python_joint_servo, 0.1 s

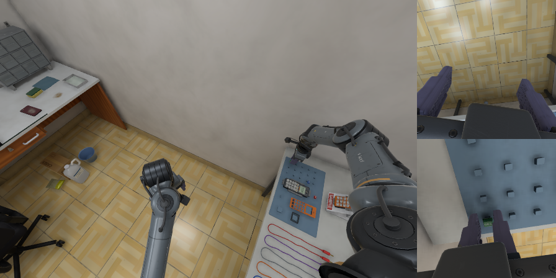R joints 42 68 -113 43 -23 28 -112, 232 -739 834, 0 0 -100, -35 94 1, 20. L joints 28 -13 -46 84 28 -115 21, 456 -81 1074, 0 0 -100, 0 -100 0, 94. Torso joints 607. Base. Camera 213 -49 1730, 43 -39 -82, -68 -74 0
right.servo_j([0.728, 1.194, -1.978, 0.756, -0.394, 0.490, -1.963])
right.gripper.move(0.020)
left.servo_j([0.482, -0.219, -0.795, 1.474, 0.480, -2.009, 0.358])
left.gripper.move(0.094)
torso.move(0.607)
base.move(0.000, 0.000, 0.000)

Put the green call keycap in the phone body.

right.servo_j([0.713, 1.179, -1.975, 0.736, -0.384, 0.496, -1.955])
